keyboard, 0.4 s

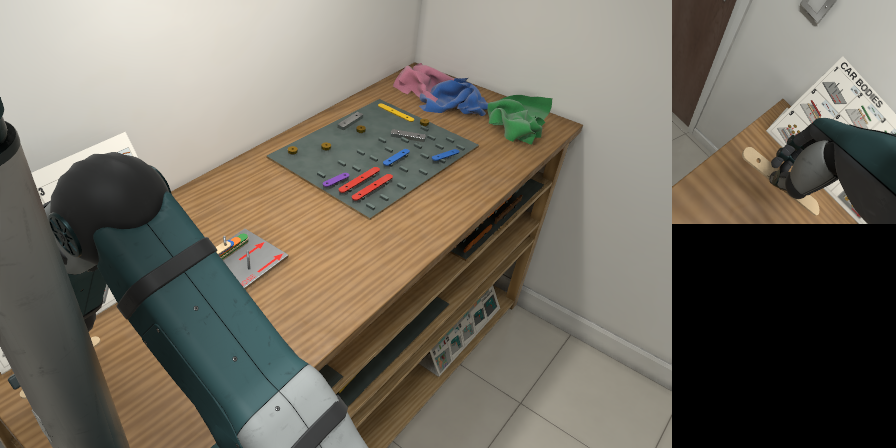R -446 823 604, -1 100 3, -78 -3 62, 4, tips 15 37 123, 23 55 125, 6 58 126. Base. Camera 924, 2 64 77, 100 -3 0

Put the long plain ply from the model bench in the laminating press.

> x4 B 93 0 -0.2
